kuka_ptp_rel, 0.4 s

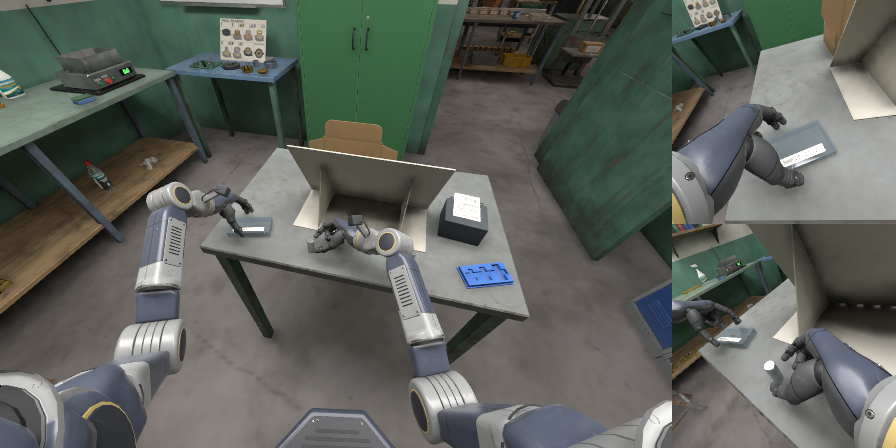R joints -17 25 5 77 42 -57 16, 561 71 42, -10 80 -59, 99 11 -1, 23, tips 15 20 124, 15 73 125, 6 44 74, -10 40 66, -21 39 60. L joints 34 45 -23 65 40 -72 -1, 637 304 41, 2 -37 -93, -100 -8 0, 84, tips 15 3 124, 24 -96 125, 6 -96 126, -10 -40 66, -21 -39 60. Torso joints 553. Base. Camera 114 4 594, 68 2 -73, 3 -100 0

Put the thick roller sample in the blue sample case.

R: PTP_REL {A1 -1.76, A2 -0.21, A3 -0.64, A4 -2.08, A5 -0.28, A6 3.32, A7 0.22}
R: GRIP(23.1)
L: PTP_REL {A1 -0.78, A2 -1.69, A3 -0.18, A4 -0.96, A5 -0.52, A6 2.52, A7 -0.62}
L: GRIP(83.7)
